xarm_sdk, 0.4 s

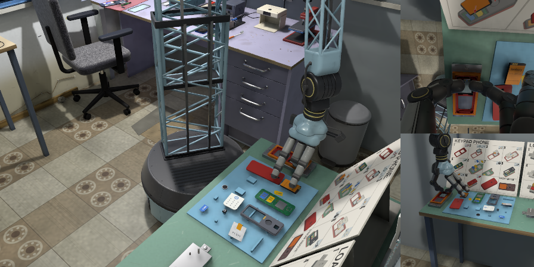R 681 177 31, 0 -1 -100, 58 -82 1, 7, tips 0 -17 158, 30 123 159, 0 13 160, -30 121 160. Camera 1421 -356 798, -77 20 -61, 26 97 0
arm.set_servo_cartesian([680.5, 177.0, 31.3, 179.3, 0.2, 35.4])
arm.set_gripper_position(37)
arm.move_thumb(0.0, -16.9, 158.1)
arm.move_index(30.3, 122.7, 158.9)
arm.move_middle(0.0, 13.1, 160.3)
arm.move_ring(-30.3, 120.6, 160.4)

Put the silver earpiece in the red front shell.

arm.set_servo_cartesian([681.6, 178.8, 26.1, 179.3, 0.2, 35.4])
arm.set_gripper_position(26)
arm.move_thumb(0.0, -16.4, 157.7)
arm.move_index(30.3, 123.2, 158.5)
arm.move_middle(0.0, 12.1, 159.9)
arm.move_ring(-30.3, 120.5, 160.4)
